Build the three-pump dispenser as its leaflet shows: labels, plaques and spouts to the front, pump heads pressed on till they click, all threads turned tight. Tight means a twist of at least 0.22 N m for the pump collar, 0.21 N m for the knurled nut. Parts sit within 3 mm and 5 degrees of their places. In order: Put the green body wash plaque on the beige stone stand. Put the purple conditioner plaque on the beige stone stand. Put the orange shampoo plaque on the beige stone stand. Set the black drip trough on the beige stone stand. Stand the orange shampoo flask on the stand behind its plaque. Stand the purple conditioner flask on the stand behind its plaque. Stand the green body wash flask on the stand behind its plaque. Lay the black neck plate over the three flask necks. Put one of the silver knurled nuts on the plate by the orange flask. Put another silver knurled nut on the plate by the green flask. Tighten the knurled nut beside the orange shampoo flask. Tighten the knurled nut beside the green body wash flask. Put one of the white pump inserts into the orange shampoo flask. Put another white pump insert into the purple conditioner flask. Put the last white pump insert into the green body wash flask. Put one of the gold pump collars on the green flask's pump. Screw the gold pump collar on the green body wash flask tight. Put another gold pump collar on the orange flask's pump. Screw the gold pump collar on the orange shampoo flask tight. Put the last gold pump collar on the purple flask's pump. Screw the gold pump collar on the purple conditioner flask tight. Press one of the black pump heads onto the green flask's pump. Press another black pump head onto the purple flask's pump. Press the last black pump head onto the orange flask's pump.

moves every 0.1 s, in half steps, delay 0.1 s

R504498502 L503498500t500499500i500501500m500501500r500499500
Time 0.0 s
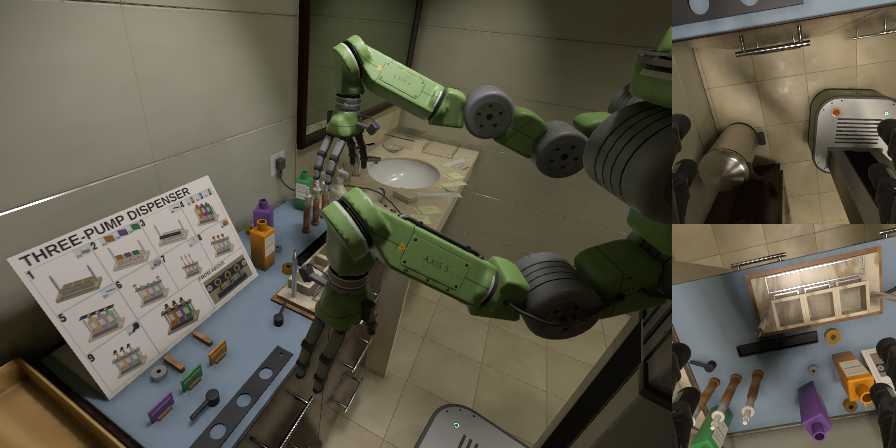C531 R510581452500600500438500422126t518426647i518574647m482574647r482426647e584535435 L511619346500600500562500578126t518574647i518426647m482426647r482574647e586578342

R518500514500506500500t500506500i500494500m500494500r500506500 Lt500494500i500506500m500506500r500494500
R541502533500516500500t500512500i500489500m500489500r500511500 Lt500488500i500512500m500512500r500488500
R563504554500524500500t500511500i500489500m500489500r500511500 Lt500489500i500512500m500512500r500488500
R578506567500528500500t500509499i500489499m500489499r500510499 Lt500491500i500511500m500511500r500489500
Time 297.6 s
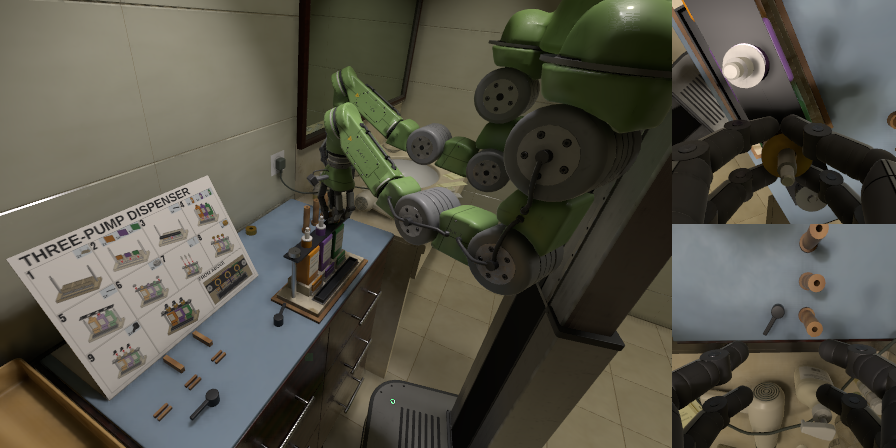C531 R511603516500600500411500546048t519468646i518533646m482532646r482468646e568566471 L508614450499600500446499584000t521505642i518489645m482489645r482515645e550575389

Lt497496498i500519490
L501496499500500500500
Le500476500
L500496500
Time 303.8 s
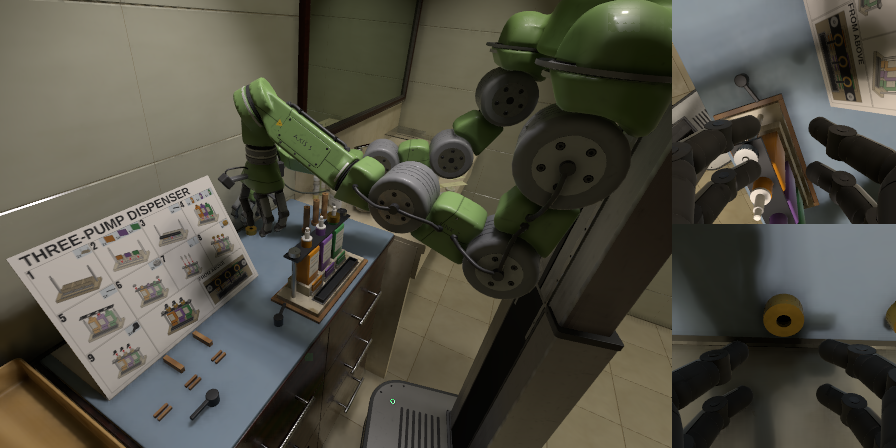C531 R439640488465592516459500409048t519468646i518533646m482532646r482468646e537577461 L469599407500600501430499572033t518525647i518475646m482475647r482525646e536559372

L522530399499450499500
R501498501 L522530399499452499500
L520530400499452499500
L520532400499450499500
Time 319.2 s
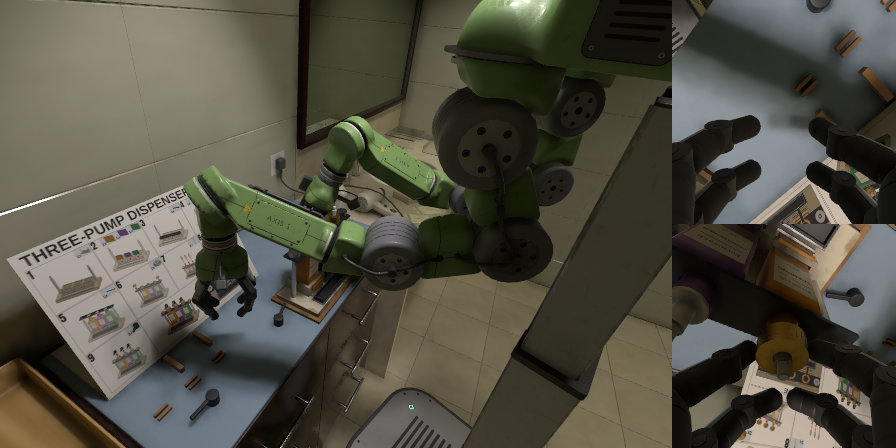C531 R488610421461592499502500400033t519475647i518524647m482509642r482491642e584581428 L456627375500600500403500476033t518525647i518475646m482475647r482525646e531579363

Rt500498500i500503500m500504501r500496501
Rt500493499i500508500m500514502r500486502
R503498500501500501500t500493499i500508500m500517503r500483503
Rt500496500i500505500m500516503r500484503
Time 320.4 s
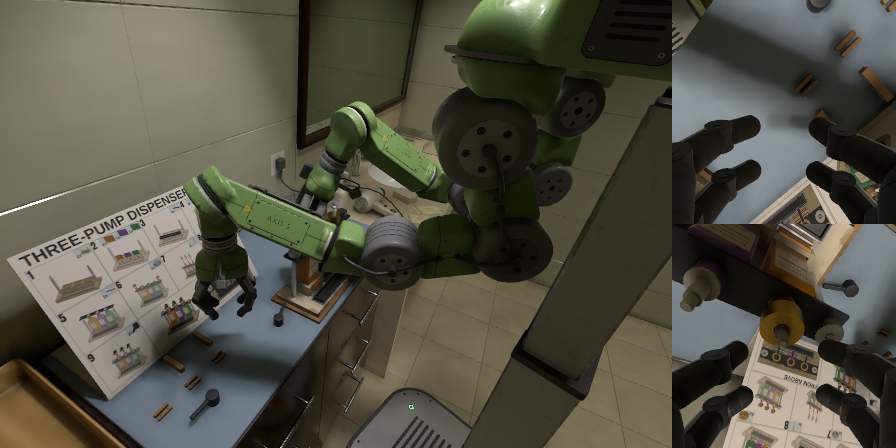C531 R488600421460592499502500400048t519468647i518532647m482532646r482468646e582578428 L456627375500600500403500476033t518525647i518475646m482475647r482525646e531579363

R503472500
R503492500
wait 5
R504500502
hold
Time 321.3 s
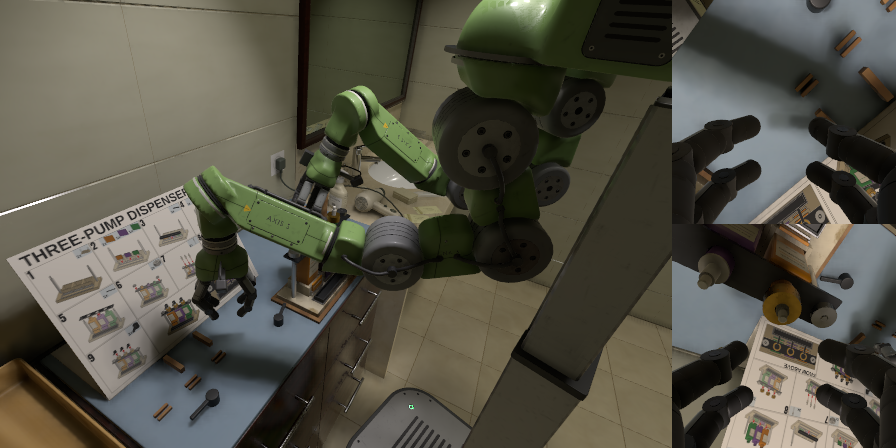C531 R488595421461592499502500400048t519468647i518532647m482532646r482468646e580574428 L456627375500600500403500476033t518525647i518475646m482475647r482525646e531579363

hold
hold
R504500499513470496500t500506499i500495500m500495500r500505500
R506504500524440491500
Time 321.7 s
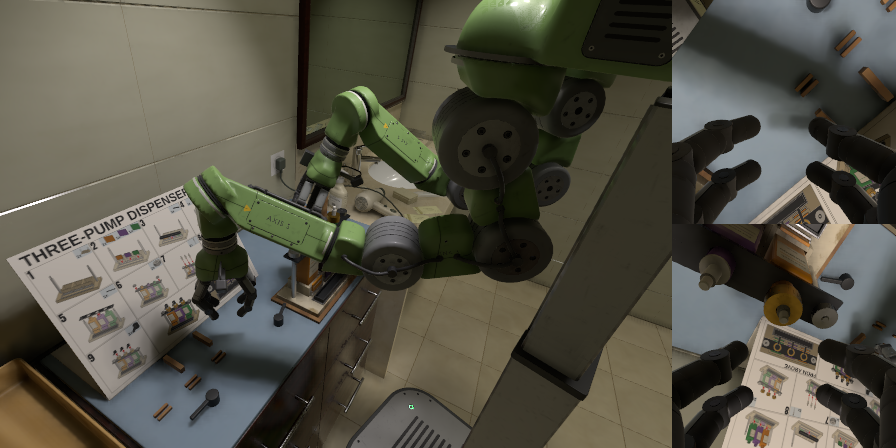C531 R488595422461592499505501400048t519468647i518532647m482532646r482468646e581574428 L456627375500600500403500476033t518525647i518475646m482475647r482525646e531579363

R506506500529426490500t500506500i500495500
R506506500527424491500t500501500
R506504500526422490500t500507499i500489498m500490498r500510498
R507504502526422490500t500502500i500497500m500498500r500502500
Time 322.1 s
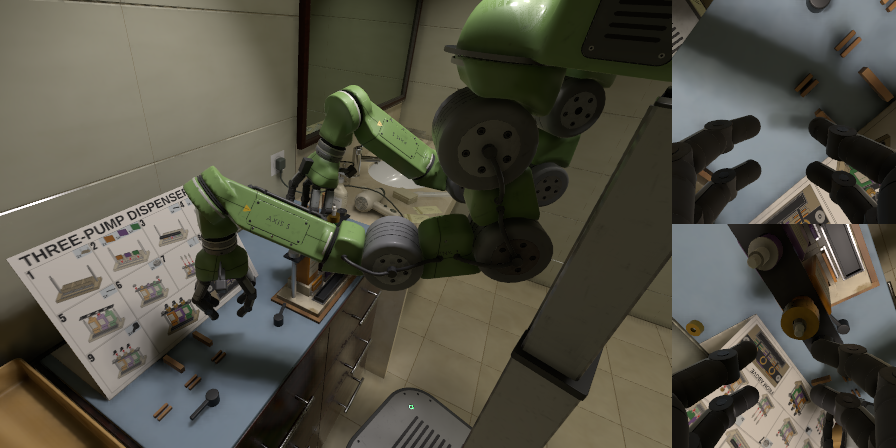C531 R489597422468595499557518420036t519474647i518527647m482527646r482473646e579570428 L456627375500600500403500476033t518525647i518475646m482475647r482525646e531579363

R508506500523422490500t500508498i500489497m500489497r500511497
R507506499522420491500t500497501i500504501m500503501r500497501
R506506500522420491500t500497501i500504501e487488501
R506506500519420491500
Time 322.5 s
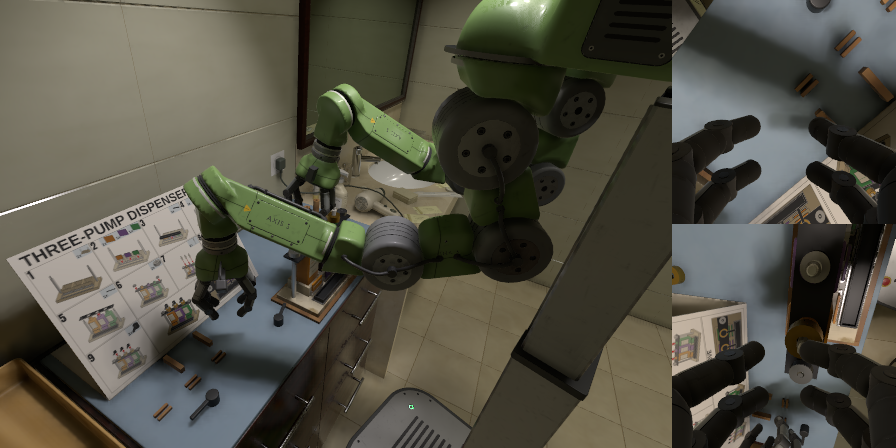C531 R490598422476597500592523469027t519478646i518521646m482521645r482479645e578565428 L456627375500600500403500476033t518525647i518475646m482475647r482525646e531579363

R507506499517420489500
R507506499516420491500e487486501
R506506500513418491500
R507506502512418489500
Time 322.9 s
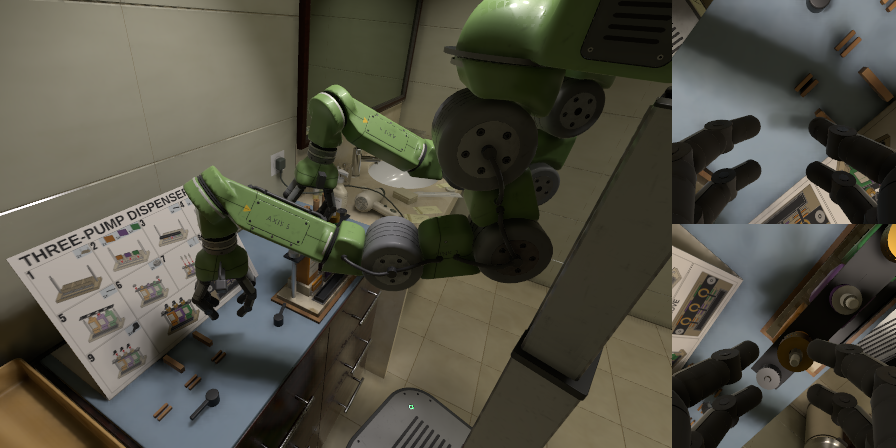C531 R491600422484599500594516530033t519475647i518524647m482525646r482475646e575562428 L456627375500600500403500476033t518525647i518475646m482475647r482525646e531579363

R507504502512418489500e486482499
R506504500510418491500e483490499
R504508499508418490500
R504508499505418490500e480490499
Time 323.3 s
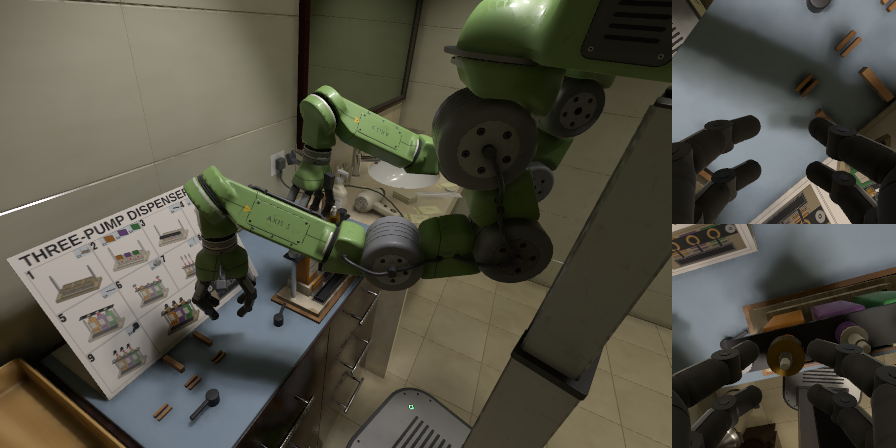C531 R492601422492600501560505580033t519475647i518525647m482525646r482475646e572558428 L456627375500600500403500476033t518525647i518475646m482475647r482525646e531579363

R503508500503418489500e479494500
R501516501502424490500e480498499
R500536500500450494500e489514499 Le499498501
R503552500501478499500
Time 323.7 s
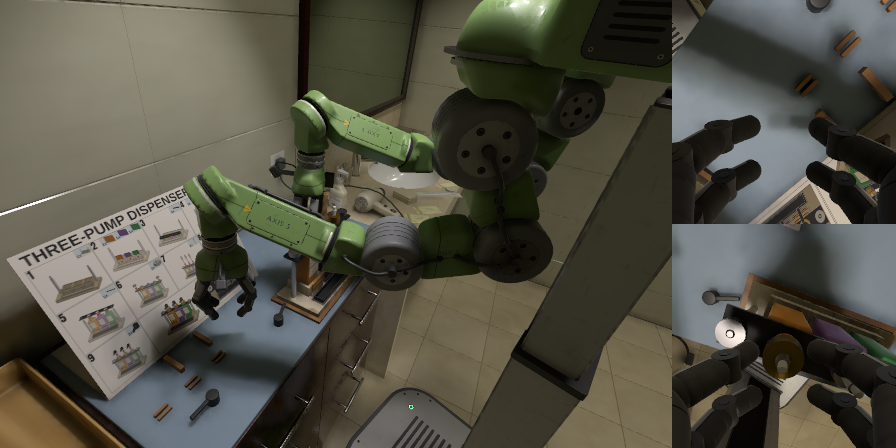C531 R492605422499600500507500600033t519475647i518525647m482525646r482475646e568557428 L456627375500600500403500476033t518525647i518475646m482475647r482525646e531579363

R506536500
R504510499500498500500
hold
R503498500
